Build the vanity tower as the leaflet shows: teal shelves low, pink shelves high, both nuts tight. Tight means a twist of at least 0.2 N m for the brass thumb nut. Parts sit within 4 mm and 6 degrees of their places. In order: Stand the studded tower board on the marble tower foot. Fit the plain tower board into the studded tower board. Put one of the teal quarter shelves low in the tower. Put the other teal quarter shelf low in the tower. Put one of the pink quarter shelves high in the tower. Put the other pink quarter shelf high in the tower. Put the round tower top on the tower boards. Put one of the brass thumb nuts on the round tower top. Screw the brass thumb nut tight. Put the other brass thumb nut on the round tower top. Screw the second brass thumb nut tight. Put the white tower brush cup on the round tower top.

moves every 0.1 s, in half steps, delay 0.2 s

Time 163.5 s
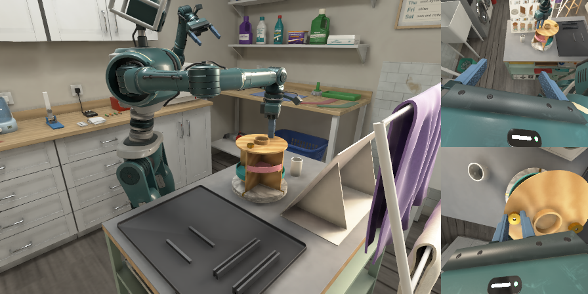C522 R548588485500600501454500411024e491528436 L486502604560563451424525439110e432529670

R500500498500614502500
R500500498500616500500
R500500498500612500500
R500500500500598502500e500492502
R500500500500576502515
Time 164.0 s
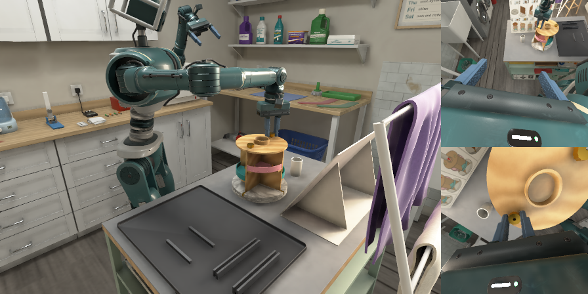C522 R548588485500600501400500495024e491527435 L486502604560563451424525440110e432529670

R500500500500544500511
R500500500500516500500
hold
R500500500500494500500
R500500500500472500500
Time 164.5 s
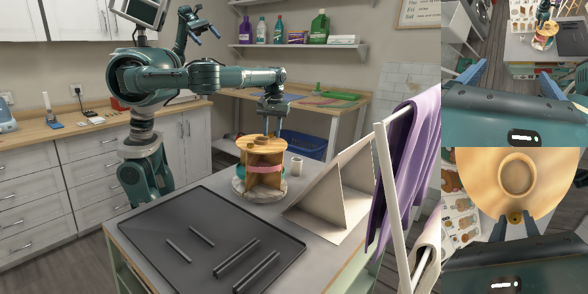C522 R548588485500600501408500540035e491526436 L486502604560563451424525440110e432529670

R500500500500442500500
R500500500500414500500
R500500500500396498500
R500500500500388498500
R500500500500386498500
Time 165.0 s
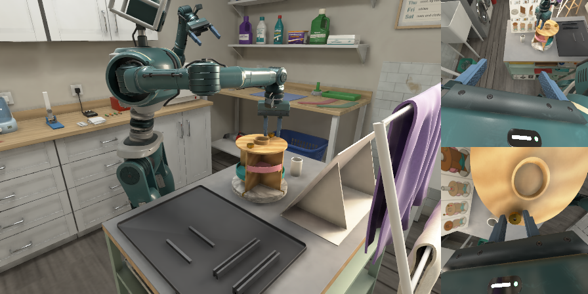C522 R548587485500600501400500493035e491527436 L486502604560563451424525440110e432529670

R500500500500384498500
R500500500498384498500e500494502
R500500500498386500500
R500498500500386500500
R500500500500386500500
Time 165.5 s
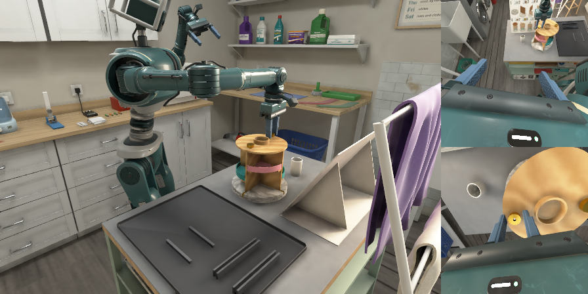C522 R548588485500600500455500411035e491527436 L486502604560563451424525440110e432529670

R500500500500386498500
R500500500500386498500
R500500500500384498500
R500500500500384500500
R500500500500386500500
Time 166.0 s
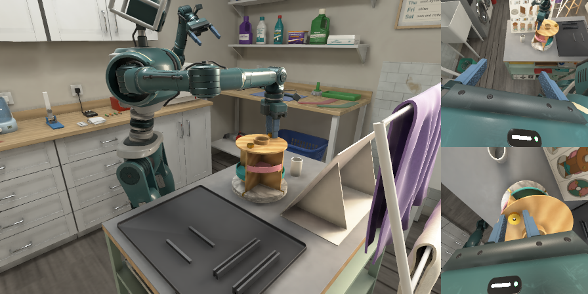C522 R548587485500600500554500416035e491529436 L486502604560563451424525440110e432529670

R500500500500386500500
R500500500500384498500e500494500
R500500500500386498500
R500500500500386500500
R500502500500386500500
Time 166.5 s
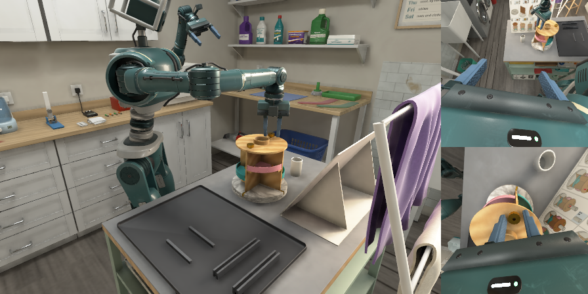C522 R548587485500600500600500504035e491529435 L486502604560563451424525440110e432529670

R500500500500386500500
R500500500500386498500
R500500500500386498500
R500500500500386498500
R500500500500388500500
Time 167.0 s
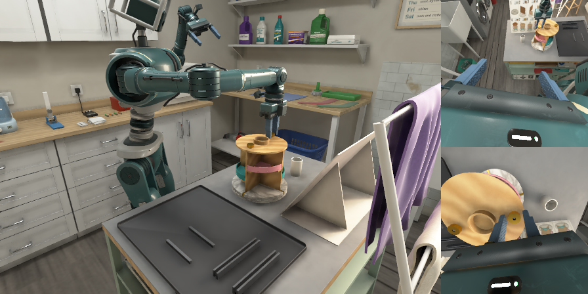C522 R548588485500600501547499588035e491530435 L486502604560563451424525440110e432529670

R500500500500402500500
R500500500500422500500
R500500500500456500500
hold
hold
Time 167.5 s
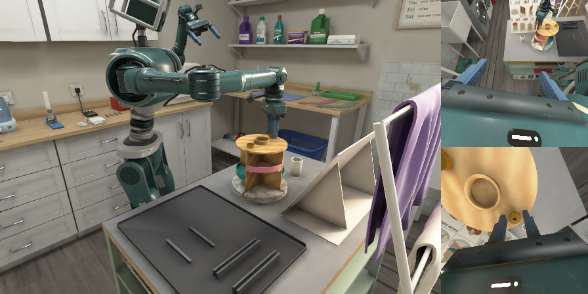C522 R548587485499600501464499593035e491531435 L486502604560563451424525440110e432529670

R500500500500500498465
hold
hold
hold
hold
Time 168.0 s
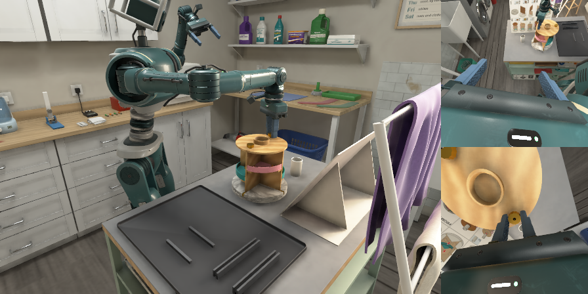C522 R548587485500600501462499592024e491531435 L486502604560563451424525440110e432529670

hold
R500500500500530502500e500490502
R500500500500560502500
R500500500500588502500
R500500500500604500500
R500500500500612500500
